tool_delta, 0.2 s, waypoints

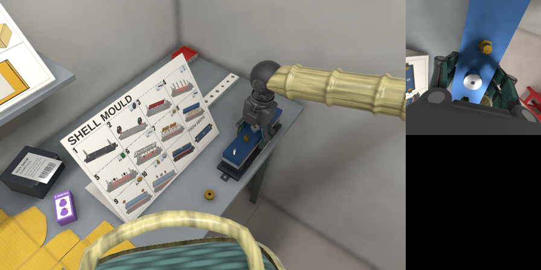R 162 713 579, -1 100 -1, 79 0 -61, 68. Camera 778, 0 78 63, 100 0 0

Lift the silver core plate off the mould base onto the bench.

R500500500500500500477
